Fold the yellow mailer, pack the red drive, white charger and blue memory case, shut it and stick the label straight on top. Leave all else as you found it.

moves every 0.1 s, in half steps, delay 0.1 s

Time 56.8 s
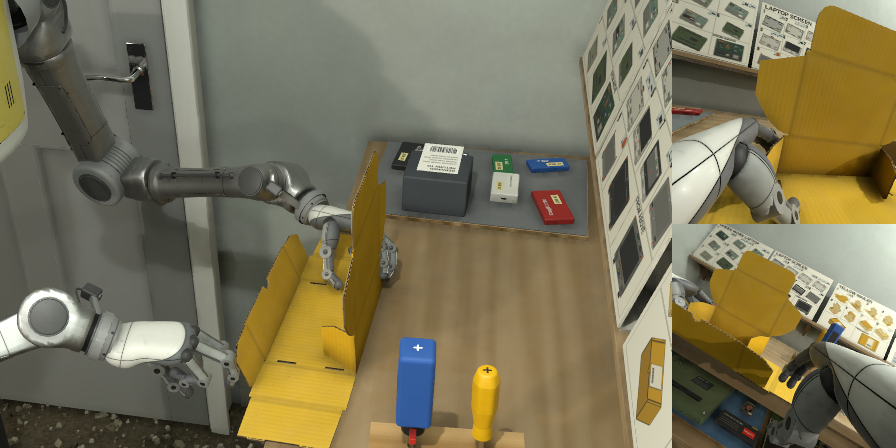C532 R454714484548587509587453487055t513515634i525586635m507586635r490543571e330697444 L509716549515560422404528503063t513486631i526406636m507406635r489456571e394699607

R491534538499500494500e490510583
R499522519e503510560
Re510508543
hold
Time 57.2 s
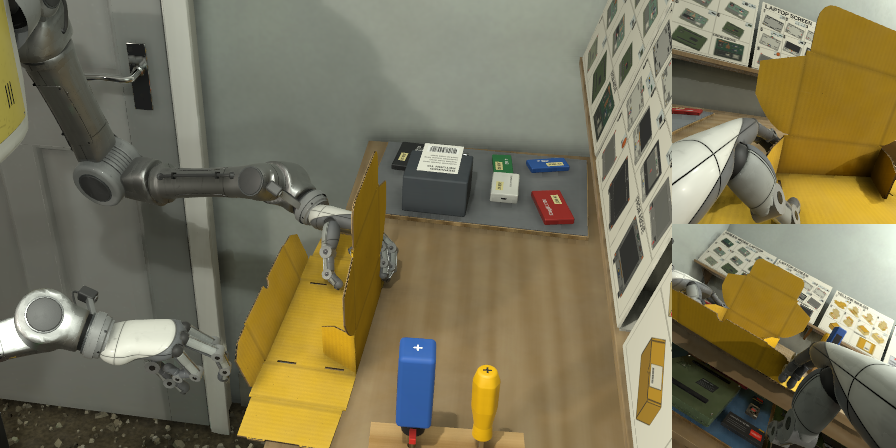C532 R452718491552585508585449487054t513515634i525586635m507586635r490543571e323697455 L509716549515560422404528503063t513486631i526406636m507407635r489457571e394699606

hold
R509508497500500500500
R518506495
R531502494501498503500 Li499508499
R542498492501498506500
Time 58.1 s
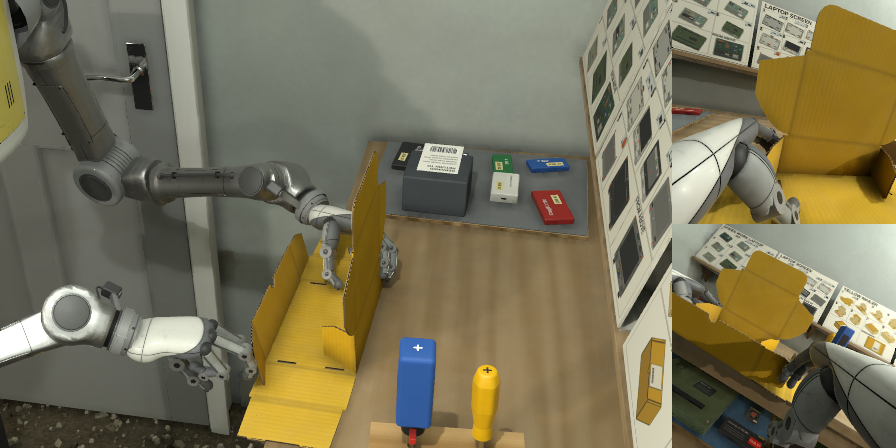C532 R462716490548587509588453489054t513515634i525585635m507586635r490543571e336700449 L509716549515561422404528503063t513486631i525407635m507407635r489457571e394699607

R545494526500496514500
R540494534500494514500
R530498542501496513500e587506535
R522502546501498513500e586502527 Li500507501
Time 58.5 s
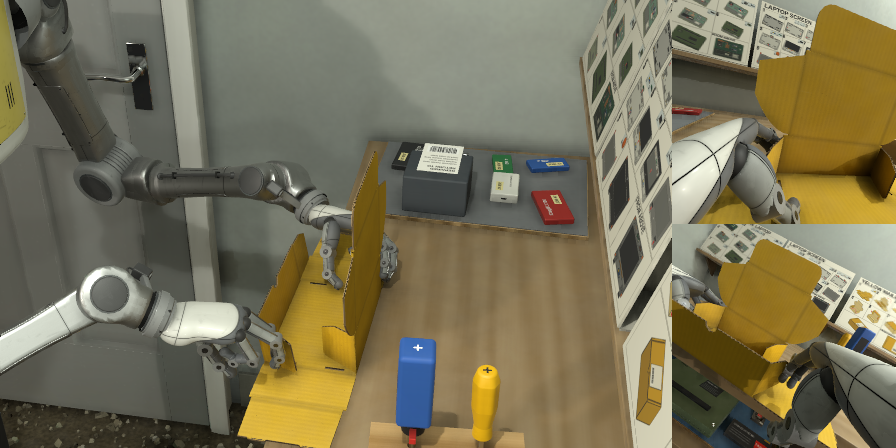C532 R471714495539591511592462492054t513515634i525585635m507586635r490543571e352702448 L509716549515561422404528503063t513486631i525407635m507407635r490457571e394699607

R513508545500498510500i501501501e576502527
R503512546500498507500e567502529 Lr499500500
R493516546500498507500i501501501e554502531
R490518537e540504541
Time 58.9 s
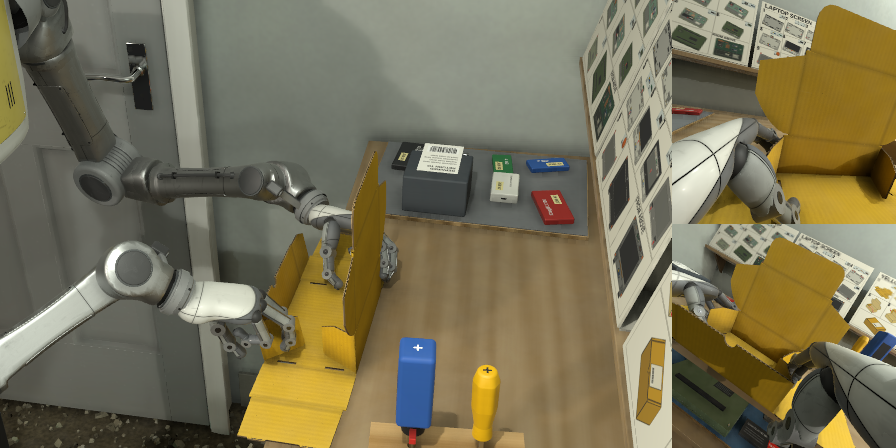C532 R473714505533594511594468493055t513515634i526587636m507586635r490543571e363701447 L509716549515561422404528503063t513486631i526406636m507407635r490457571e393699607

R500510500e529502529
R515498460501500498500e526498508
R513494434501500496500i499499499e514496490
R502498429500502493500e496498488
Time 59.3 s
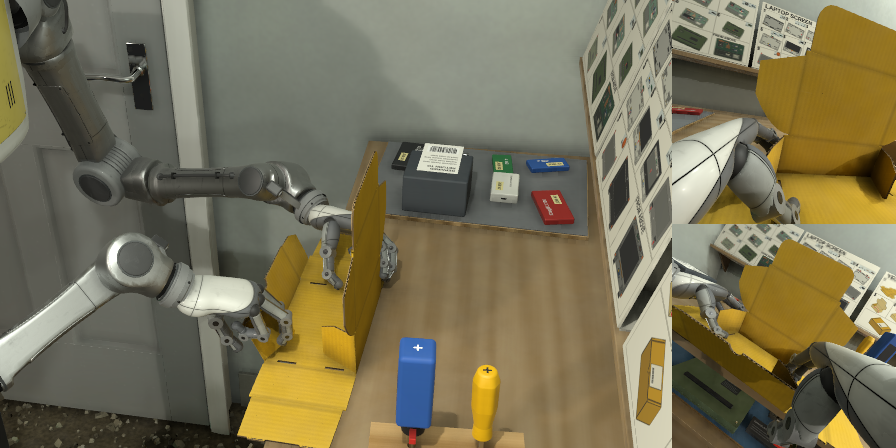C532 R472714507532594511595469493055t513515634i527587636m507586635r490543571e365700444 L509716549515560422404528503063t513486631i526406636m507407635r489457571e393699606

R486504435500502490500
R479510445499504487500 Li499507500
R483522457492510483500
R494536469485516480500
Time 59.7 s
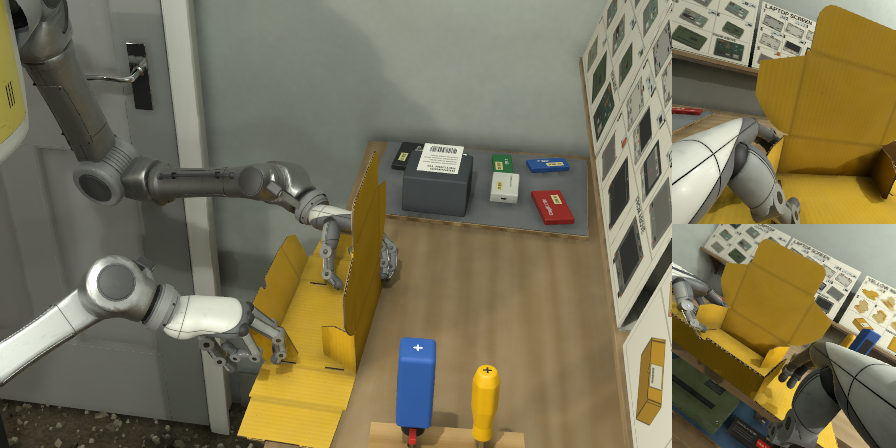C532 R470713494538592511592462492055t513515634i526586635m507586635r490543571e356698435 L509716549515561422404528503063t513486631i526406636m507407635r489457571e393699606

R501544481483518479500
R505542489483516482500
R506536492486512485500
R504526493490508490500
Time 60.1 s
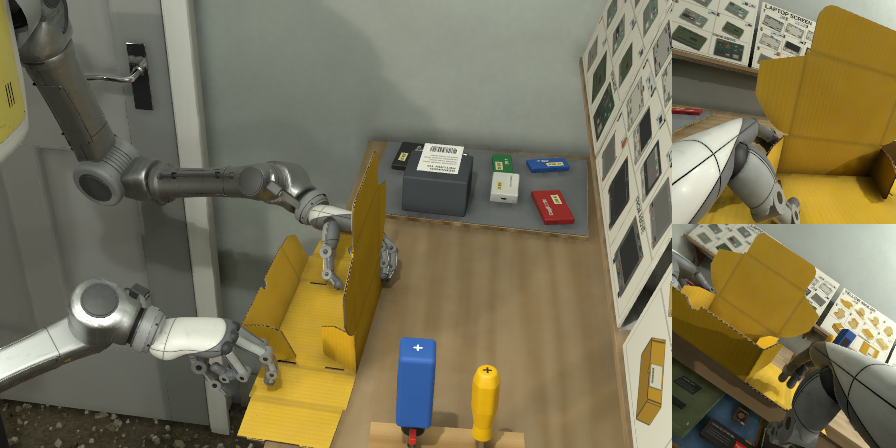C532 R469719489551586496585449487055t513515634i526586635m507586635r490543571e347700443 L509716549515560422404528503063t513486631i525406636m507406635r489457571e394699606

R503516495496504495500
hold
R504508498 Li499507499
hold
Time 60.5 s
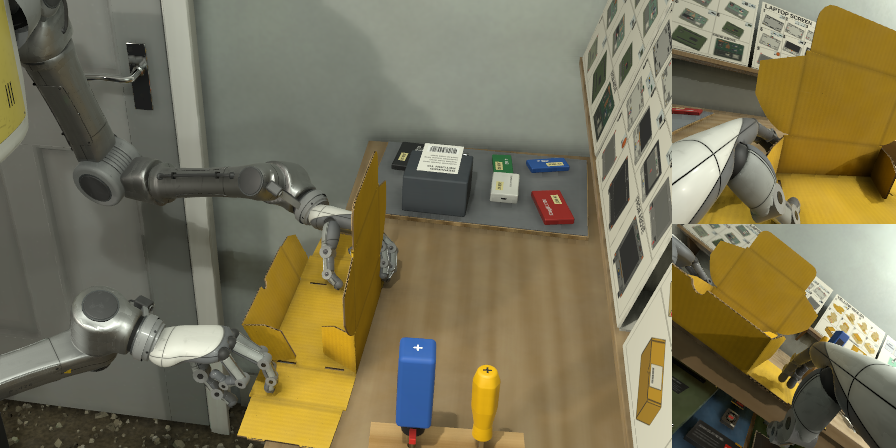C532 R469721488555583490582444486055t513515634i526586635m507586635r490543571e346701445 L509716549515561422404528503063t513486631i525406636m507407635r489457571e393699606

Rt500498500i500502500m500502500
R509506497t499495500i500505500m500506500 Li500507500
R521506495499500497500t499491500i500508500m500509500e533508527
R536504490499500494500t498489500i500510500m500511500e544508525
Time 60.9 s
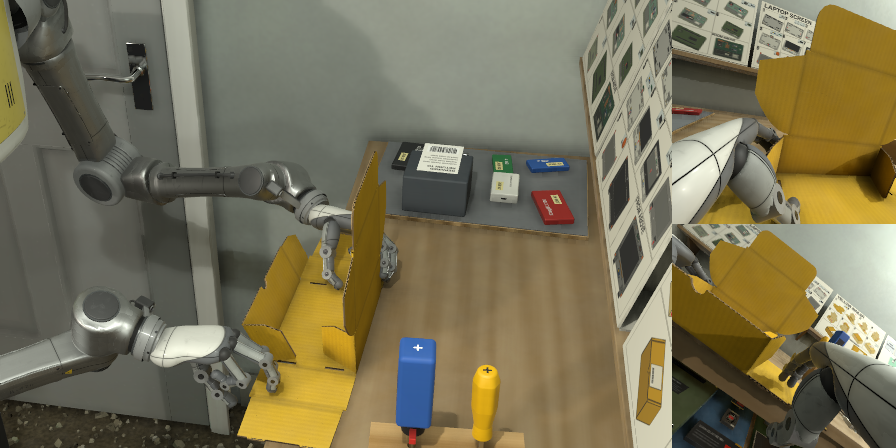C532 R470721488555583490582444486061t512513634i526590635m507590635r490543571e346701445 L509716549515561422404528503063t513486631i525406635m507406635r489457571e394699607

R547504488499500494500t499492500e551508528
R548496489494500494500m500504500e556510531
R545486494489500495500e557508534
R532468502476500500500e558508539
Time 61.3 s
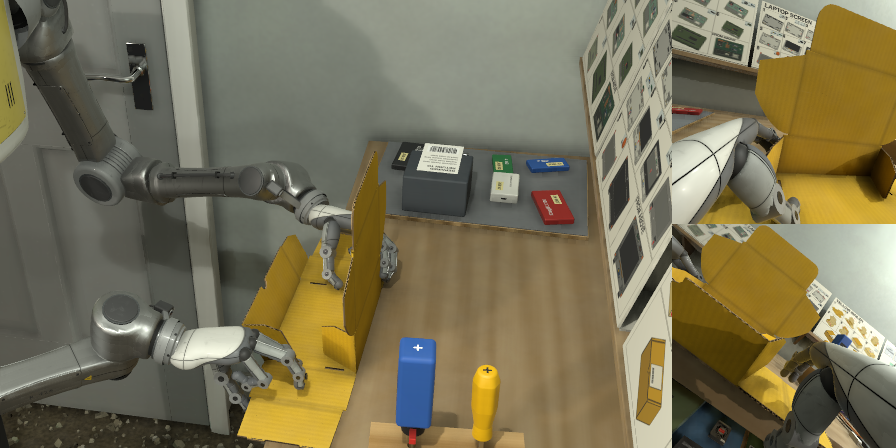C532 R479720486559580488579440488079t511503634i526598635m507599635r490543571e353701445 L509716549515561422404528503063t513486631i526406635m507406635r489457571e394699607

R520458513464500507500e561506549 Li499507501
R516458523454500510500e576506549
R516466530449500511500t500503500e594500539
R515476534444500511500t501504500e597496546
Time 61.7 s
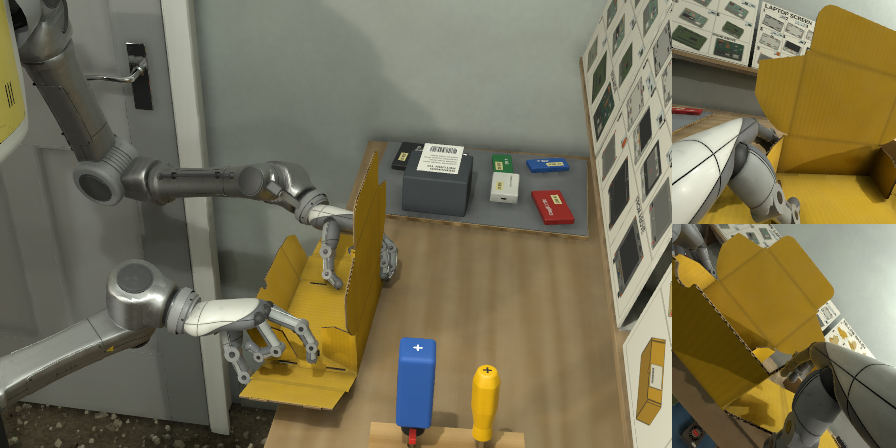C532 R482711489556576467581442504082t510500633i526598635m507599635r490543571e362701446 L509716549515561422404528503063t513486631i525406636m507406635r489457571e393699606

R515482539443498510500t501505501
R514486543444498508500t501505501
R512490539451498508500 Li500507500
R509500508491500503500t501506501
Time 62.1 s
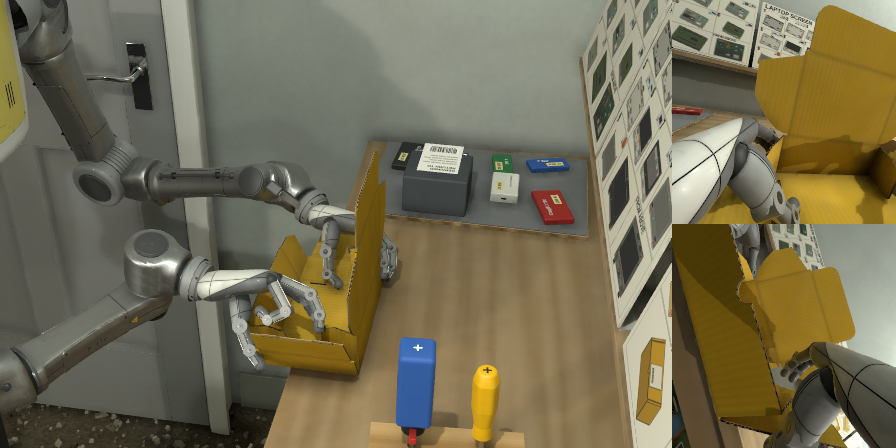C532 R484705496553560440584453526081t510501634i526598635m507599635r490543571e375700450 L509716549515561422404528503063t513486631i525406636m507406635r489457571e393699606

R502512472533502498500t501506501
R499520451558504496500t501506501e477506502 Li501507500
R495524451561504495500e472506498
R480526458558502496500t501505500e461506500
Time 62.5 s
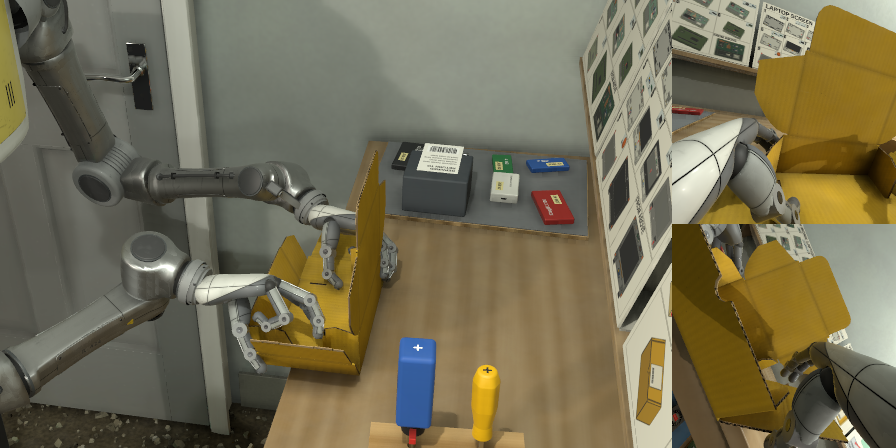C532 R484707492553571454584447514079t511503634i526598635m507599635r490543571e373700449 L509716549516560422404528502063t513485631i525406635m507406635r489457571e393699606

R460524466552502499500e438510516
R431518473543500500500t500501500e418510522
R410510480537498499500t499497500e406504514
R399508482534498499500t499496500e402496506
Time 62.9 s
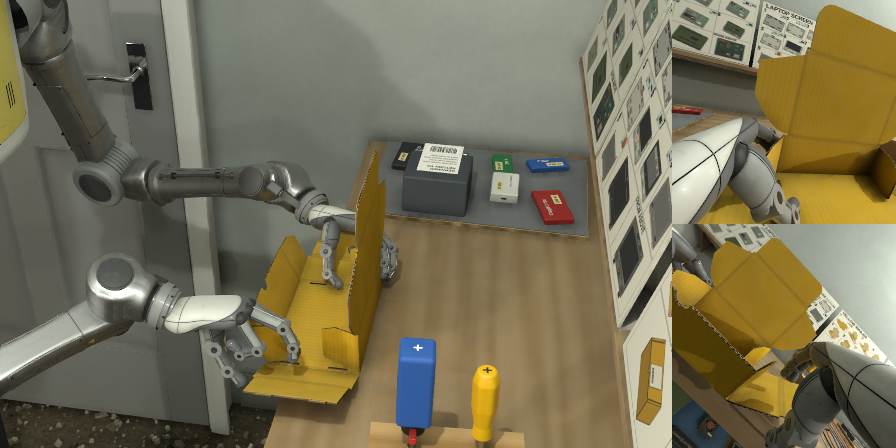C532 R473710488553582481583445495075t511507634i526598635m507599635r490543571e357701444 L509716549515560422404528502063t513486631i526406635m507406635r489457571e393699606

R401512479535498502500e402490502
R424524458543498500500e413482489
R453538437552498499500
R473546422557498498500
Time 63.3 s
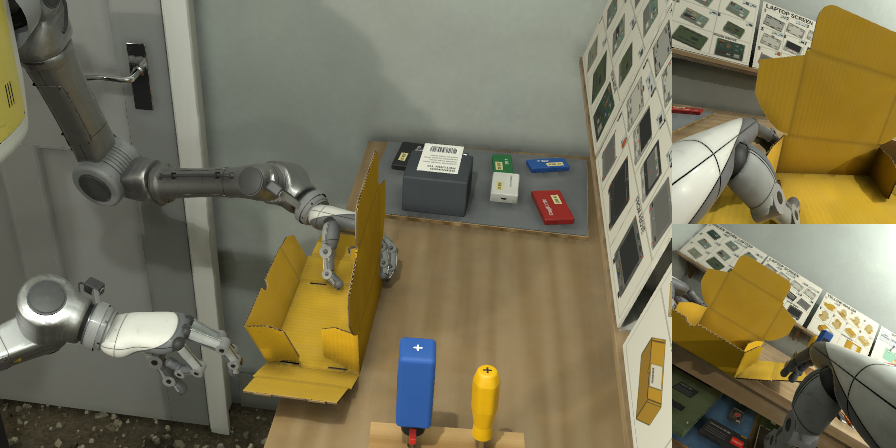C532 R454712483554584506583448481078t511504634i526598635m507599635r490543571e333696436 L509716549515560422404528502063t513485631i526406635m507406635r489457571e393699606

R487550419559496499500
R523544434556496499500
R556532456550496498500
R563502497530498499500
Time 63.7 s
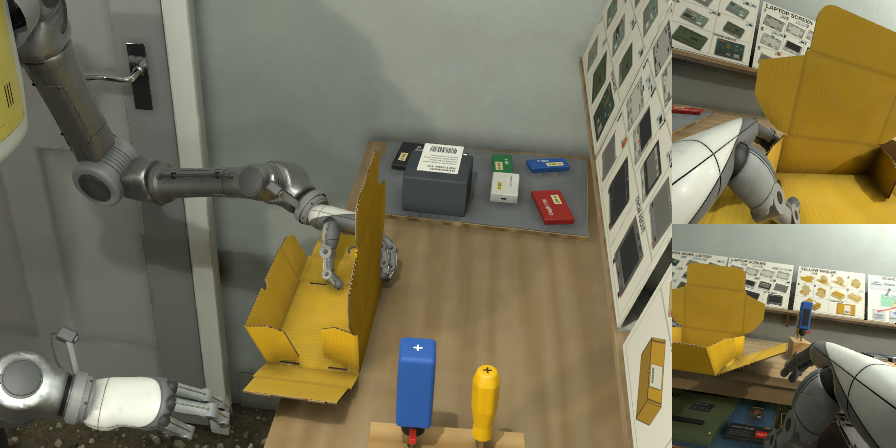C532 R454719470554574540583459464078t511504634i526598635m507599635r490543571e322690430 L509716549515560422404528502063t513485631i526406635m507406635r489457571e394699606

R545474533e564520498
R528452555493498500500e565514493
R518444558482496498500e568514495
R516442562472498498500
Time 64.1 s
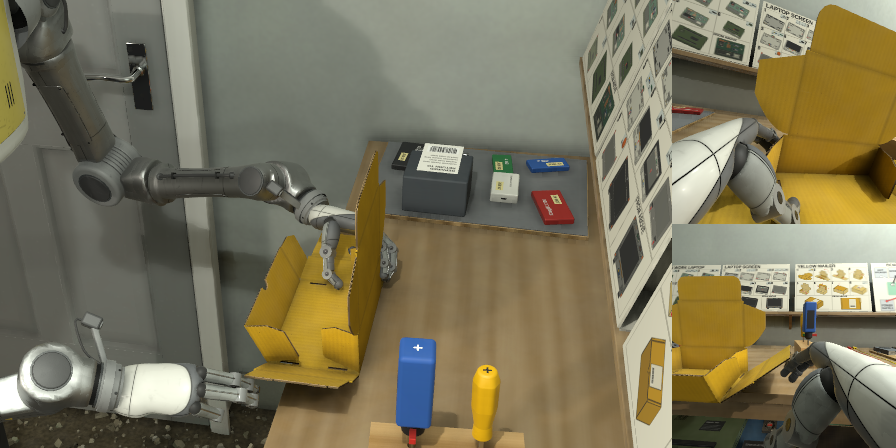C532 R462712477554571545584460463078t511504634i525598635m507599635r490543571e332692427 L509716549515561422404528503063t513486631i526406635m507406635r489457571e393699606

R517448567467500499500
R518462570468512500500i500501500
R520478567474524502500e577556629
R520492559482542502500e568556667
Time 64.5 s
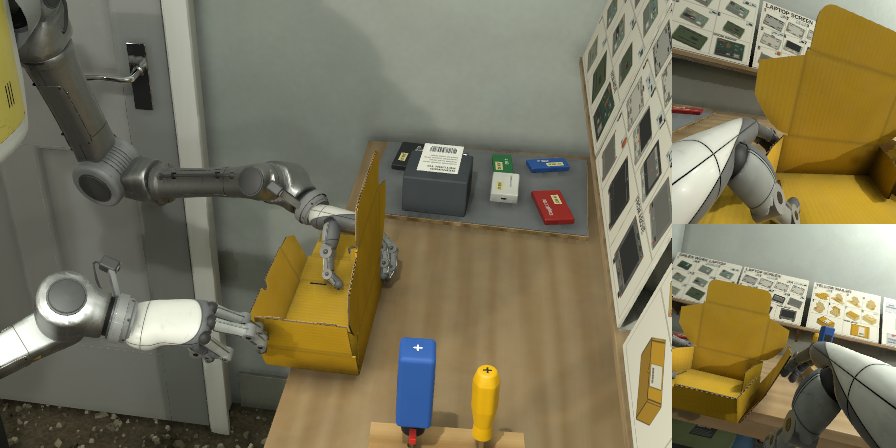C532 R465702490556578526582452468079t511504634i525599635m507599635r490543571e343695429 L509716549515561422404527503063t513486631i526406635m507406635r489457571e393699606

R522502556489552502500e581544666
R527508557492554502500i505499501e595530659
R533510554496546507500i507498501e599514647
R550516534511516519500i509496501e604502582 Li501509500
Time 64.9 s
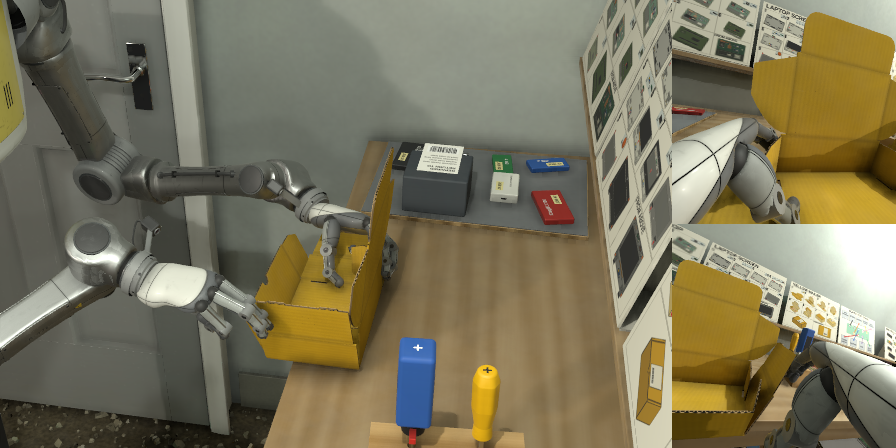C532 R468700498561579499564449442081t511504634i519603634m506600635r490543571e353703453 L510716550515561422404528503064t513485631i525404635m507406635r489456571e394699607

R560522500528488531500i505496501e611490500 Li500509500
R560526475536476536500e611482454
R554528474536476536500e607476456
R548524486530474535500i500499500m500499500e593476473
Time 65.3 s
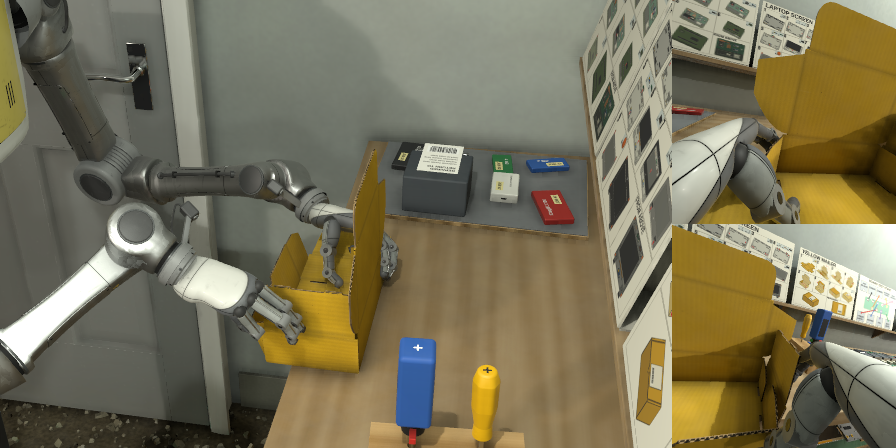C532 R478704500544588518575475439080t511502634i527598636m507599635r490543571e370701452 L510716550515561422404528503063t513486631i526406635m507406635r489457571e394699607

R539522493522468532500t500506500i498498500m500497500r500500499
R526514494513458521500t500513500i498496500m500494500r500500497
R514510490505452511500t500516500i499495500m500493500
R505508489502458504500t500509500i501497500m500497500r500500497
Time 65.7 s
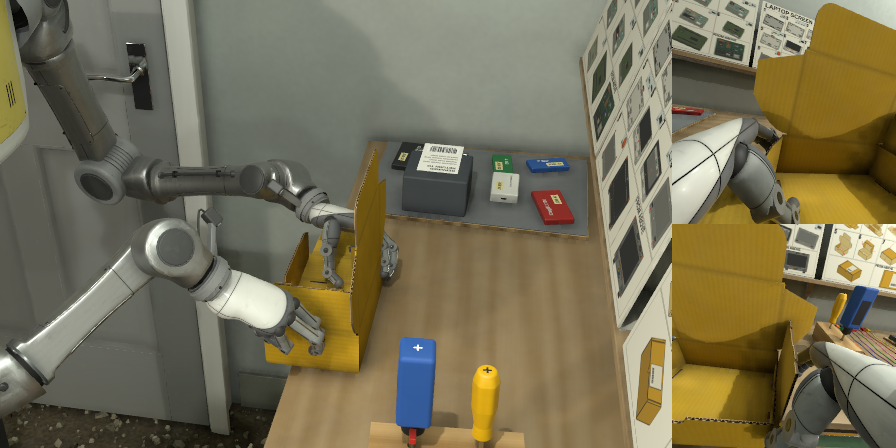C532 R483706500521591537591496458073t511506634i524597636m507595635r490544569e380696440 L510716550515561422404528503063t513486631i526406635m507406635r489457571e394699607

R503508488502472501500t500507500i501495500m500497500r500500497
R503508495502484501500t499500500i501499500m500503500r500500497
R504508498502494501500t499494500i502498500m500502500r500500504
R503508499t499491500i502502500m500506500
